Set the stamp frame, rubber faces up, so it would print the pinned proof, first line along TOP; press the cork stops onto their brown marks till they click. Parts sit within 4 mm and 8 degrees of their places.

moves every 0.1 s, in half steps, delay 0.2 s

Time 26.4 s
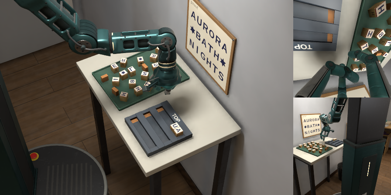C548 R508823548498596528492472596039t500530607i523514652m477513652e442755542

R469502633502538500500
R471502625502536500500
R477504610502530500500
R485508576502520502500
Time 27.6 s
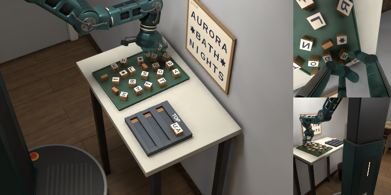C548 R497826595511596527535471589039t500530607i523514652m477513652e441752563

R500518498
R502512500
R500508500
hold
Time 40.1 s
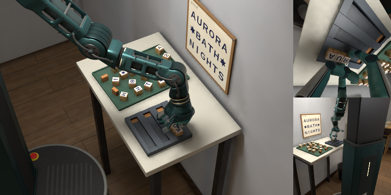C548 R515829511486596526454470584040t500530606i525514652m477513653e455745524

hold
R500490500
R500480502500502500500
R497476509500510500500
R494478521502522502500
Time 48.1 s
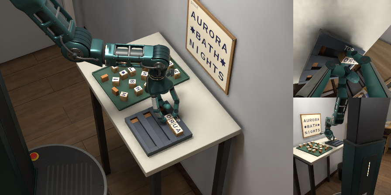C548 R509829522523588460544453423032t500530606i520511658m482510657e438758535

hold
hold
Ri508505498m497502500
Rm495503500
Rm494503500
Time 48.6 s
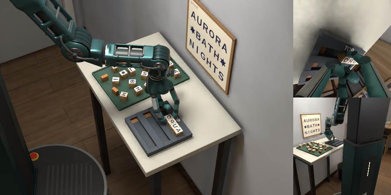C548 R509829522523588460544453423032t500530606i520511658m482510657e438758535

Ri508505498m496502500
Ri500500497m499501498
Ri497498497m500500497
Ri495497498m499501497
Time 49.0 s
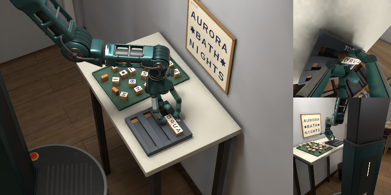C548 R509829522523588460544453423042t500530606i528516655m477513657e438758535

hold
Rm499501499
Rm500500499
Rm500500499
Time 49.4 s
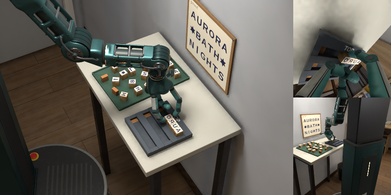C548 R509829522523588460544453423040t500530606i524514652m477514654e438758535

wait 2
R500492500
R498482502
R494476509500498500500
R486476525500492502500
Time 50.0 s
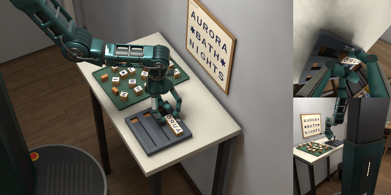C548 R509828522523588460544453423040t500530606i524514652m477514653e438758535

R467484553502482502500
R451494580502474502500
R438500598502468502500
R433500607503466504500
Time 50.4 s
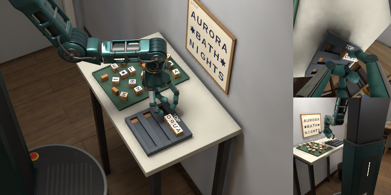C548 R505824528526589462549454426040t500530606i524514652m477514653e433760537

R434500609503466504500
R436500609503466504500
R433502607503464504500
R433500607503464504500
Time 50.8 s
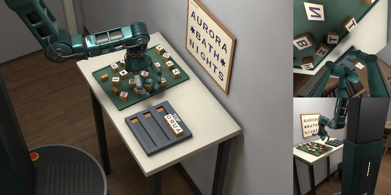C548 R492824550533590470566456440040t500530606i524514652m477514653e420765542

R436500609503464504500
R438500608503464504500
R442504599503468504500
R450506586503472504500
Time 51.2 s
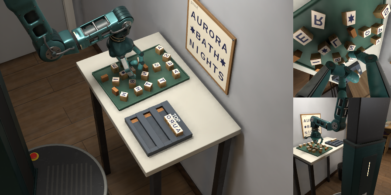C548 R477824574537591481581458459040t500530606i524514652m477514653e412766546

R468508558503480504500
R483510531503490504500
R494508511502496502500
R498502502
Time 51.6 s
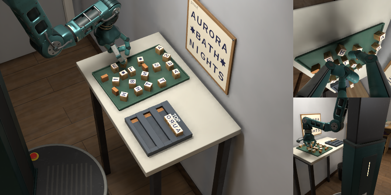C548 R466825592538592489589460476040t500530606i524514652m477514653e411766550

hold
hold
R500510500
R502520500
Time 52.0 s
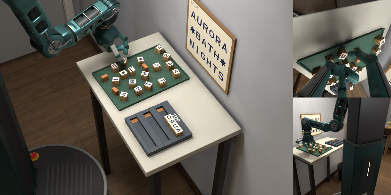C548 R466826593538592491589461478040t500530606i524514652m477514653e411766550

R502520500498500500500
R502518500
R500514500
R498508498
